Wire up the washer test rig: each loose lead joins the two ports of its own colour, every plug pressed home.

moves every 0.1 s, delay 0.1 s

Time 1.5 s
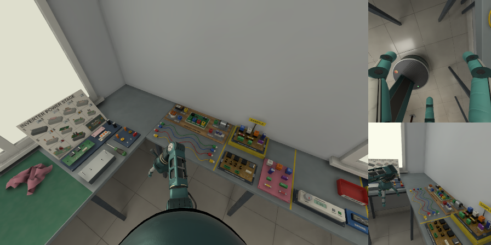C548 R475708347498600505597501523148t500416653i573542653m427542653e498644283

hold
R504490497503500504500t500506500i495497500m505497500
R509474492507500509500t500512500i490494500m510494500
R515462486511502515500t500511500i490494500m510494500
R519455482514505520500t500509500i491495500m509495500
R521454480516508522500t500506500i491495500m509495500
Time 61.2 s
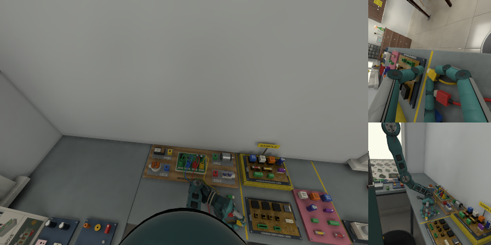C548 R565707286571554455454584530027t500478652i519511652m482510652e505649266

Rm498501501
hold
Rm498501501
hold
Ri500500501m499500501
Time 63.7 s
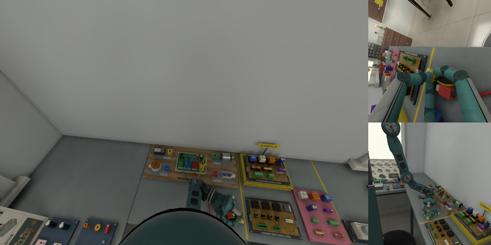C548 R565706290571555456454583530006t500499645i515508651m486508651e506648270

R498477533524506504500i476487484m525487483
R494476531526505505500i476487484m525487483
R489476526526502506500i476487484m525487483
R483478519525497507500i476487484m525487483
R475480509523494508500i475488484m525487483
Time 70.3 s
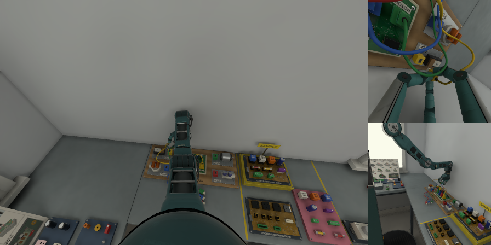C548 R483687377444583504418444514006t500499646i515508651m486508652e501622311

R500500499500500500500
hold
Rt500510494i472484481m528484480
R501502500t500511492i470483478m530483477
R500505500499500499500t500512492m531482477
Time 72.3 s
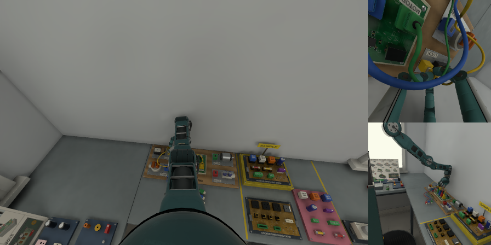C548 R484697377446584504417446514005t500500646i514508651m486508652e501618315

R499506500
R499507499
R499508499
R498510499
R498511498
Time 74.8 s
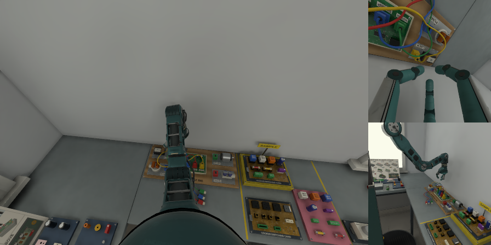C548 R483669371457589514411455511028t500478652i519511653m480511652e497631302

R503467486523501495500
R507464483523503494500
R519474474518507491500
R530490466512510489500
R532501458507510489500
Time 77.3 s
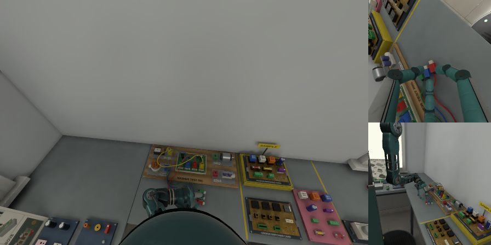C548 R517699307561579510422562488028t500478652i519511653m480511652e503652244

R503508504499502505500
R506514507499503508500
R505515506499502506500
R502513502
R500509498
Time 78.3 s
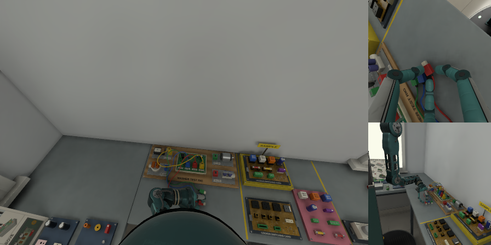C548 R519707306554584507417555489028t500478652i519511653m480511652e503652244

R498500489
R498499491
R499494498
R501489505
R502492506
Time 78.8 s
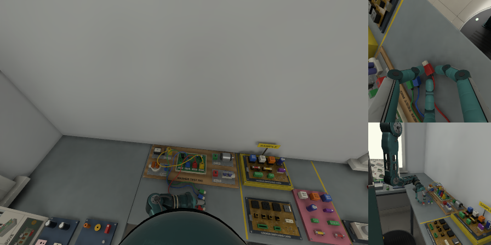C548 R518706302554584507417555489028t500478652i519511653m480511652e505651241

R501497503
hold
hold
R502500499500504506500
R505499498500507511500
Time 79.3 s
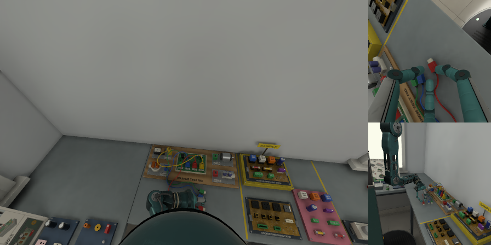C548 R519704303554584507417555489028t500478652i519511653m480511652e505651241

R507499498500509512500
R506499498500509512500
R506499498500509512500
R506499498500508512500
R506499498500508512500
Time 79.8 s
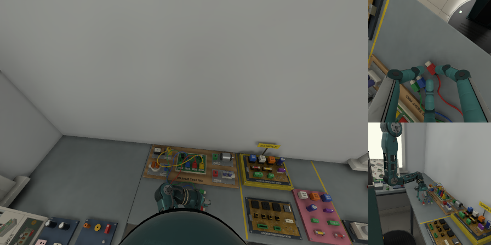C548 R521704302535594500406535503028t500478652i519511653m480511652e503651239

R506500498500508511500
R504505499500505507500
R502511499
R501511499
R500507500
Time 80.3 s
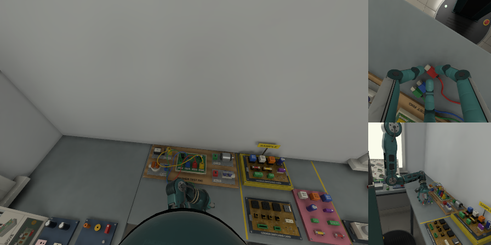C548 R523706301520598497403520513028t500478652i519511653m480511652e502651239

hold
hold
hold
Rt500505500i495497500m505497500
Rm509495500
R500501499t500505500i495497500m505497500
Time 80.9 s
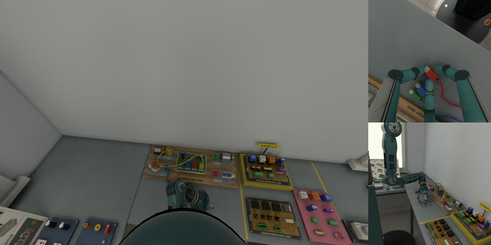C548 R523708301520598497403521513024t500480653i517510653m482510653e502651239

Rt500501500i498499499m501499499
Rt500504498i493496497m505497497
R500501500t500507496i490494494m509495494
Rt500509496i488493494m512493494
Ri488493494
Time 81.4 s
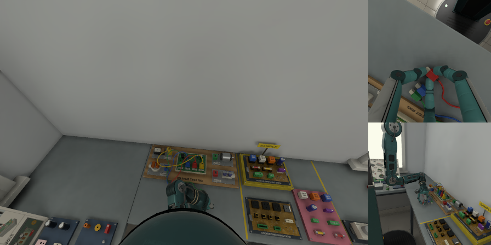C548 R523708301520598497403521513016t500485651i515509653m485509652e502651239

hold
hold
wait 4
R507498500500498500500
R515495500500496500500
R518496500500494500500
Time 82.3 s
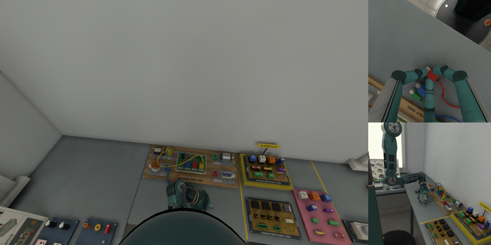C548 R524707301520598498403521512016t500486651i515509653m485509652e502651239

R517498500500494500500
R517500499500494500500
R518500499500494500500
R518500500500494499500
R517500500501494499500
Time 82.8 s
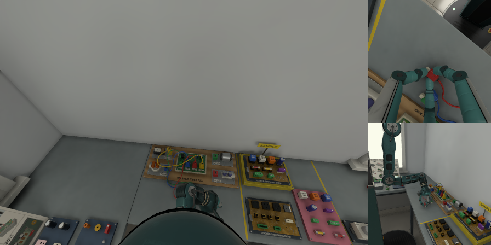C548 R534706301520598499402520501016t500486651i515509653m485509652e500651236

R517500500501494499500
R517500499500495500500
R517500499500495500500
R516500500500495499500
R510502500500496499500
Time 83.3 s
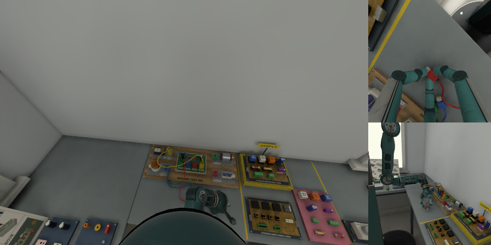C548 R543707301520598502402520491016t500486651i515509653m485509652e498651234

R503505500
hold
hold
R500501500
hold
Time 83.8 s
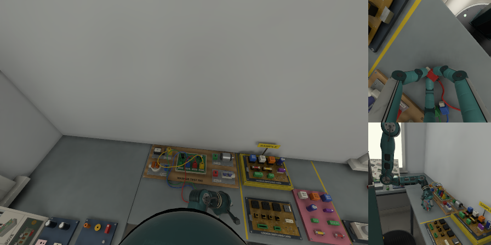C548 R546708301521598503403521488016t500486651i515509653m485509652e497651234

R500501500500500499500t500504498i490495495m510495495
R498501500501501493500t500502499i492496496m508496496
R497501499502501487500t500501499i493497497m507497497
R497501499502500483500i494497497m506498497
R497501500502500483500t500500499i495498498m505498498
R498501500502500483500t500499501
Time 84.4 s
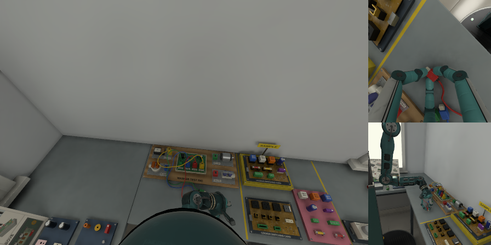C548 R545708300537593504408537489016t500486650i515509652m485509652e499650231

R498501500502500482500m504498498
R497502500502500482500t500499501
R497502500503500483500t500499500
R498501500502500486500i496498498m504498499
hold
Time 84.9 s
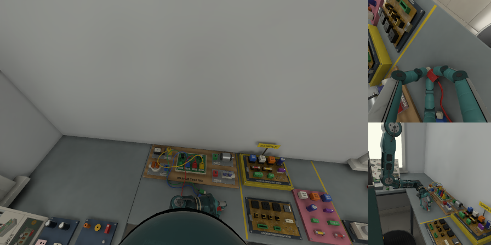C548 R545707300564576508424565491017t500485651i515509652m484509652e503651233

hold
R500500500500500500500
hold
R500500500500500499500
R500501500501500494500m503498498
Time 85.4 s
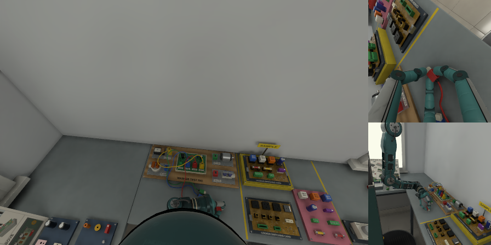C548 R544707301569572508429569491018t500485651i515509652m484509652e503651235

R499501500502500489500
R498502500502500486500
R498502500502500485500
R498501500501500490500
hold
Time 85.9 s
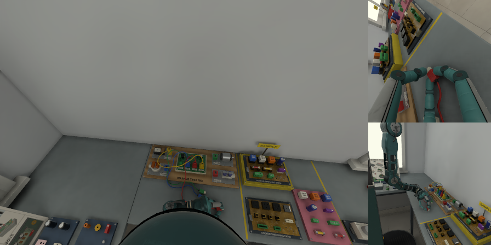C548 R544707300582557510444582493018t500485651i515509652m484509652e503651241

hold
R501500500
hold
hold
hold
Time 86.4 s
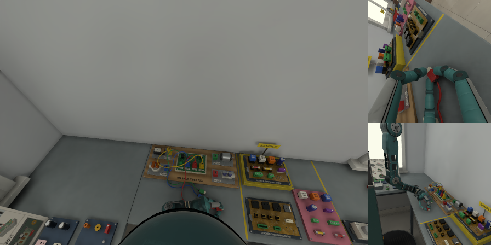C548 R544707300583554510446584493018t500485651i515509652m484509652e503652243

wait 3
R500501500t500502500i494496498m506497498
Rt500508497i486492493m514492493
R500502500t500515492i477487485m523487486
Rt500515491i474485482m526485483
hold
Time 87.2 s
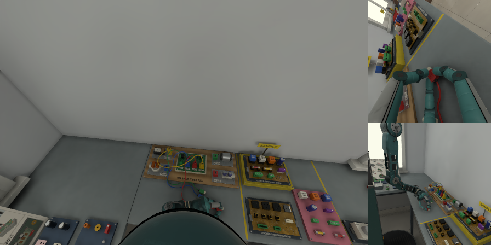C548 R544707300583554510446584493011t500492648i514508652m485508652e502652243

Rt500503498
hold
Rt500501500
Rm525486483
Rm525486483
Ri474486482m525486483
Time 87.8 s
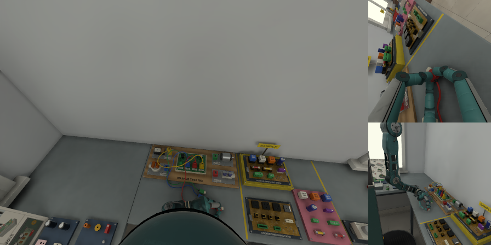C548 R544708300583554510446584493006t500498644i514508652m486508651e502652243

Ri474486482m525486483
R500499500i474486482m525486483
R500491501i474486482m525486483
R500481502501501501500i474486482m526486483
R501473503508505507500i473486482m526486483
R501469503514510514500i473486482m526487483
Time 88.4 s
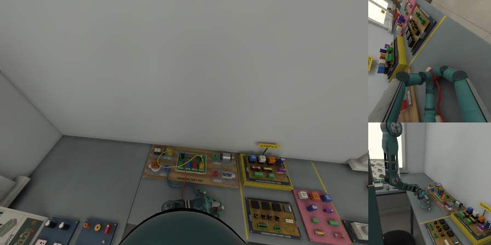C548 R544704301583555510445584494006t500498644i514508652m486508651e503651241

R502468504517514517500i473486482m526487483
R502469505517516517500i474487482m526487483
R501470507516517518500i474487482m526487482
R501472508515517518500i473487482m526487482
R502474508514518518500t500501500i473487481m526487482
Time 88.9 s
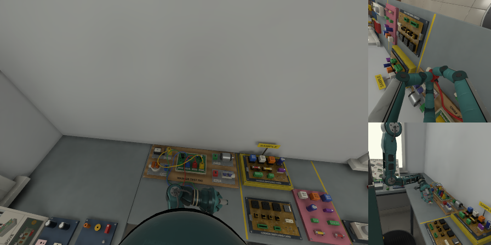C548 R544688303566575510427560532006t500499644i514508652m486508651e502651238

R502474509513517519500i473487482m526487482
R503470513515510521500i473487482m526487482
R504469520516502522500i473487482m527487482
R505477532512495522500t500500499i473487481m527487482
R506486543507489523500t500500499i473487481m527488482
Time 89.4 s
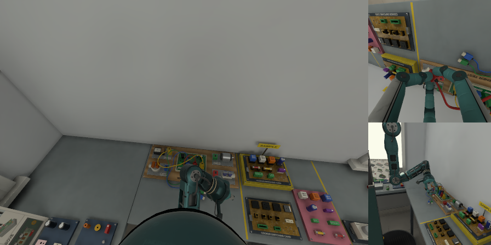C548 R545673310536591521421517559006t500499645i514508652m486508651e501652249

R507493549502485523500t500500501i473487481m527488482
R507498549498482522500t500500501i473488482m527488483
R506504544495481521500i473488482m527488483
R505510537492483520500i473488482m527488482
R503519526489485519500i473488482m527488482
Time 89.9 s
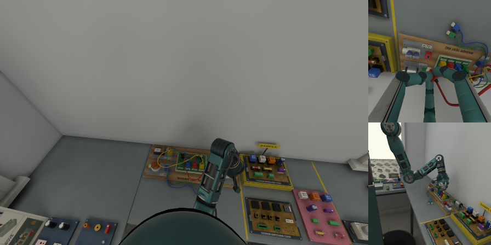C548 R547670334489596526409480536006t500498645i514508652m486508651e514646274

R502527516490486518500i473488481m527488482
R501535508497486514500i473488481m527488482
R501539504505486510500i472488481m527488482
R500536501507490505500i472488481m527488482
R499528499i472488481m527488482
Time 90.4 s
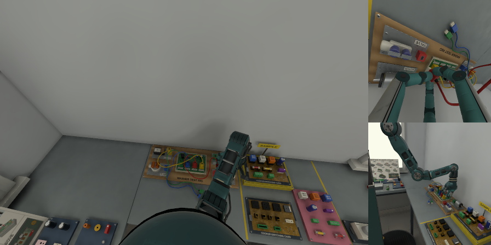C548 R548685343456590509411455513006t500498645i514508652m486508651e524640284

R499516499502499500500i472488481m527489482
R499506500i472488481m527489482
Ri472488481m528489482
Ri472489481m528489482
Ri472489481m528489482
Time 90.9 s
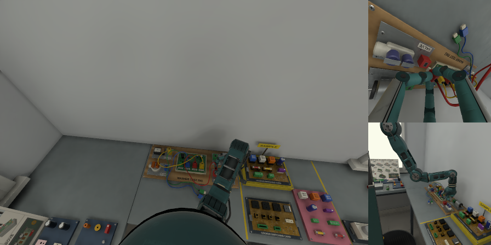C548 R548693343454588511412454508006t500498645i514508652m486508651e523641282

Ri472489481m528489482
R500501500t500503498i468486476m532486477
R500504500t500504498i467485475m533486476
R501506500499501500500i466485475m533485475
R500506500i466485474m533485475
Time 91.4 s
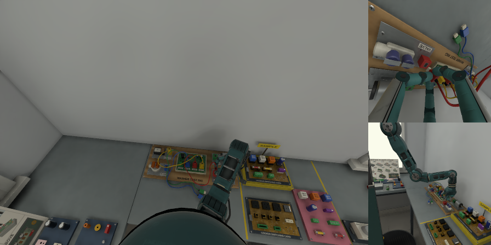C548 R548693343455588511412454508006t500498645i514508652m486508651e523641282

R500505500t500503498i466485474m533485475
R500505500i467485475m533485475
R500505500i467486475m534486475
R500505500i467486475m533486475
R500504499499500499500i466485474m533486475
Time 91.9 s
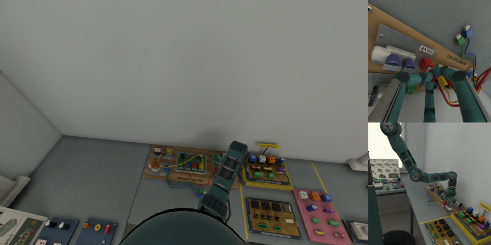C548 R548696343455589511412454509006t500499645i514508652m486508651e523641282

R502503499498500498500t500502499i466486475m533486475
R504502499497500496500i467486475m533486476
R504501499497500493500i467486475m533486476
R503500499496500490500i466486474m533486476
R502500499496501489500i466486474m533486476
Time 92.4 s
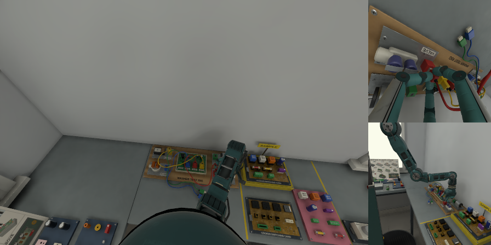C548 R549697343460591508409459510006t500499645i514508652m486508651e523641283

R500500500498500490500t500507495i470483477m530483478
R500502499499500493500
R500504499
R500506499t500503498
R500507499
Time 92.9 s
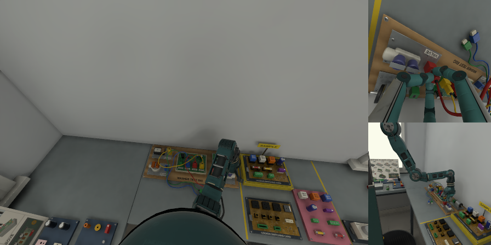C548 R549697343473596505405473512006t500501643i514508651m486508651e519642283

R500508498
R499509498
R499510498
R498511498
hold
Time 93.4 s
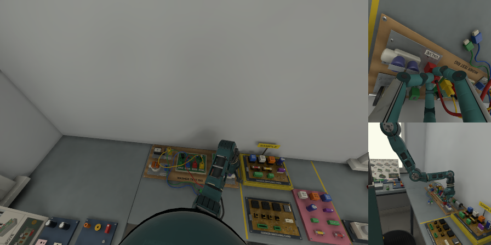C548 R549699343473596506405472512006t500501643i514508651m486508651e519642283

R498508497
hold
hold
hold
R498504499t500501499i483491491m516491491
R498500500t500501500i499500500m501500500
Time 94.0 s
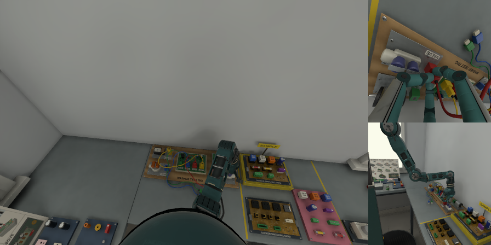C548 R549699343473596506405472512006t500501643i514508651m486508651e519642283

R497499500t500499500i501500500m499500500
R496498501t500499500i501501500m499500500
R495494500t500498500i501501499m499500499
R495488500t500497500m499501500
R497483500t500498499i502501499m498501499
